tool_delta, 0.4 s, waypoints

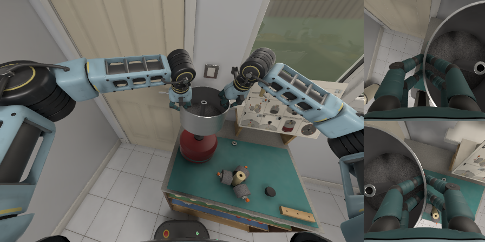R 199 340 429, -2 91 42, 100 0 5, 0, tips 18 -6 129, 19 6 130, -19 7 130, -19 -5 130. L -9 340 414, -3 91 42, 100 0 6, 0, tips 19 7 130, 19 -6 131, -19 -6 131, -19 7 130. Base. Camera 1543, 0 73 68, 100 0 0

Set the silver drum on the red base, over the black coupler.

R494499507500500500500t500523486i500464473m500463471r500537468 L495499507500500500501t500476485i500538469m500537470r499462468 B500500500
